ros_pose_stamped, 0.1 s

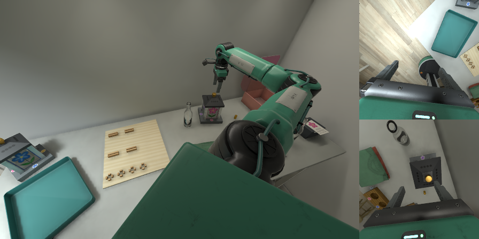R 305 -804 288, 1 -1 -100, 57 -82 1, 80. L 590 383 463, 0 0 -100, 0 -100 0, 110. Base. Head -57 44. Camera 98 -70 719, 39 -60 -70, -84 -55 0
right_pose: {position: {x: 0.3047, y: -0.8042, z: 0.2884}, orientation: {x: 0.955, y: 0.298, z: 0.002, w: 0.005}}
right_gripper: {position: 0.0797}
left_pose: {position: {x: 0.5903, y: 0.3827, z: 0.4629}, orientation: {x: 1.000, y: 0.000, z: -0.001, w: 0.000}}
left_gripper: {position: 0.1100}
base: {forward: 0.0000, left: 0.0000, turn_left: 0.000}
head: {pan: -0.993, tilt: 0.775}

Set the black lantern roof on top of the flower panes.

right_pose: {position: {x: 0.2984, y: -0.7868, z: 0.2952}, orientation: {x: 0.955, y: 0.297, z: 0.002, w: 0.003}}
left_pose: {position: {x: 0.5904, y: 0.3825, z: 0.4628}, orientation: {x: 1.000, y: 0.000, z: -0.001, w: 0.000}}
